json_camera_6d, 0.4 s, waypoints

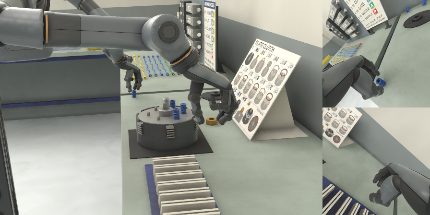R 111 22 909, 3 95 30, 99 -7 11, 29, tips 17 24 124, 26 70 125, 6 70 125, -13 40 67. L -126 -89 1834, 3 96 29, -56 26 -79, 31, tips 17 -23 124, 26 -70 125, 6 -71 125, -13 -40 67. Base. Camera 493, -4 -96 -29
{"right": {"position": [0.111, 0.022, 0.909], "rotation": [-0.130, -0.290, 0.948, 0.991, -0.068, 0.115], "gripper": 0.029, "thumb": [0.017, 0.024, 0.124], "index": [0.026, 0.070, 0.125], "middle": [0.006, 0.070, 0.125], "ring": [-0.013, 0.040, 0.067]}, "left": {"position": [-0.126, -0.089, 1.834], "rotation": [0.828, 0.137, -0.543, -0.559, 0.260, -0.787], "gripper": 0.031, "thumb": [0.017, -0.023, 0.124], "index": [0.026, -0.070, 0.125], "middle": [0.006, -0.071, 0.125], "ring": [-0.013, -0.040, 0.067]}, "base": [0.000, 0.000, 0.000]}

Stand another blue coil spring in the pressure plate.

{"right": {"position": [0.112, 0.022, 0.909], "rotation": [-0.130, -0.290, 0.948, 0.991, -0.067, 0.115], "gripper": 0.029, "thumb": [0.017, 0.024, 0.124], "index": [0.026, 0.070, 0.124], "middle": [0.006, 0.069, 0.124], "ring": [-0.013, 0.040, 0.067]}, "left": {"position": [-0.125, -0.073, 1.839], "rotation": [0.826, 0.139, -0.546, -0.562, 0.262, -0.784], "gripper": 0.031, "thumb": [0.017, -0.023, 0.124], "index": [0.026, -0.070, 0.125], "middle": [0.006, -0.071, 0.124], "ring": [-0.013, -0.041, 0.067]}, "base": [0.000, 0.000, 0.000]}
